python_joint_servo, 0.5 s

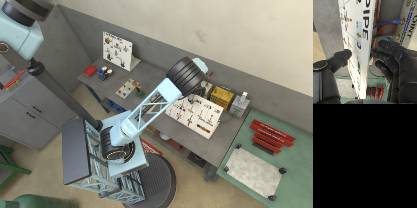R joints 4 48 37 106 -40 45 24, 637 255 228, -5 -3 -100, 84 54 -6, 62, tips 0 -45 176, 30 41 178, 0 40 179, -30 40 178. Torso joints 680. Base. Camera 278 -404 1344, 6 55 -84, 94 -32 -15
arm.servo_j([0.063, 0.833, 0.648, 1.849, -0.707, 0.777, 0.414])
arm.gripper.move(0.062)
arm.move_thumb(0.000, -0.045, 0.176)
arm.move_index(0.030, 0.041, 0.178)
arm.move_middle(0.000, 0.040, 0.179)
arm.move_ring(-0.030, 0.040, 0.178)
torso.move(0.680)
base.move(0.000, 0.000, 0.000)

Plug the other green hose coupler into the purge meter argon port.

arm.servo_j([0.076, 0.822, 0.646, 1.869, -0.707, 0.767, 0.409])
arm.gripper.move(0.043)
arm.move_thumb(0.000, -0.033, 0.176)
arm.move_index(0.030, 0.031, 0.178)
arm.move_middle(0.000, 0.031, 0.179)
arm.move_ring(-0.030, 0.031, 0.178)
